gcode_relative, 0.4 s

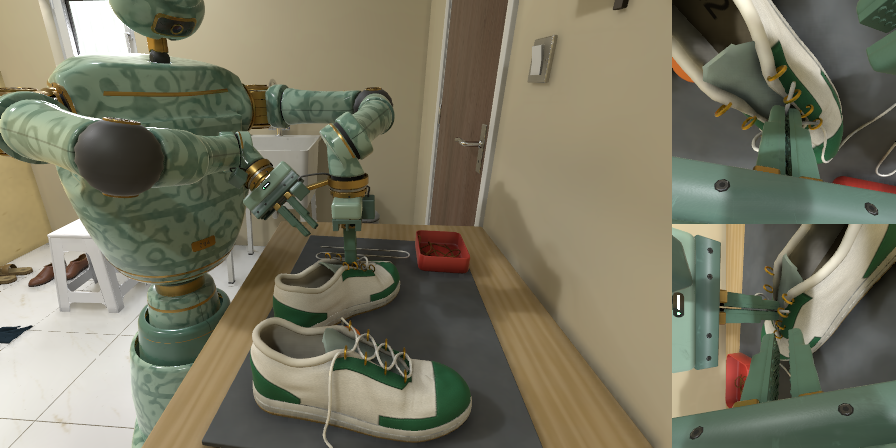R 429 65 149, 78 14 -61, -42 -61 -67, 10. L 514 89 106, 3 4 -100, -55 83 2, 2. Base. Camera 871 -385 406, -59 72 -37, 77 64 0

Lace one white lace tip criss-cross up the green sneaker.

T1 G91 G1 X16.5 Y-8.4 Z12.6 A24.5 B10.9 C16.0 S10.4
T2 G91 G1 X-1.6 Y-0.4 Z-4.0 A-20.5 B6.5 C-1.0 S0.0
